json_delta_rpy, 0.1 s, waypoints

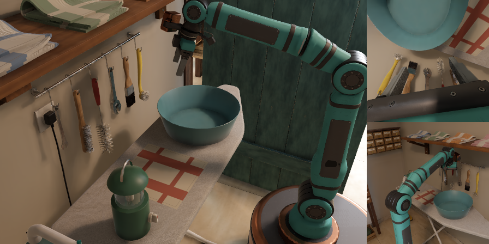R 559 -328 1185, 26 -14 -96, 19 98 -9, 88. Camera 941 858 1786, -27 -78 -57, -95 32 0

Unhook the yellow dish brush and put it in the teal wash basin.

{"arm": {"position": {"x": 7.5, "y": -28.1, "z": -6.8}, "rotation": {"roll": -2.3, "pitch": -6.6, "yaw": -3.8}, "grip": 0.77}}
